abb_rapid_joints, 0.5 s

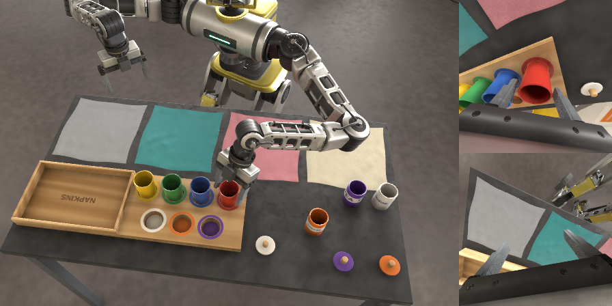R joints 99 55 -74 123 108 -107 11, 341 -200 172, 0 0 -100, -87 50 0, 110. L joints 68 60 -61 115 70 -86 39, 473 246 75, 36 -8 -93, 20 98 0, 72. Torso joints 304. Base. Camera 902 507 1003, -49 -29 -82, -51 86 0
T_ROB_R: MoveAbsJ [99.1,54.7,-73.8,122.8,107.6,-106.5,11.2], vmax, fine, tool0;
T_ROB_R: g_MoveTo 110.0;
T_ROB_L: MoveAbsJ [68.1,59.7,-61.2,114.8,70.1,-86.2,39.2], vmax, fine, tool0;
T_ROB_L: g_MoveTo 72.3;
Set_torso [303.8];
Set_base [0.0,0.0,0.0];

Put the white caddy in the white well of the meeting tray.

T_ROB_L: MoveAbsJ [72.0,67.0,-55.9,120.4,77.1,-92.9,44.0], vmax, fine, tool0;
Set_base [-0.1,0.0,0.0];
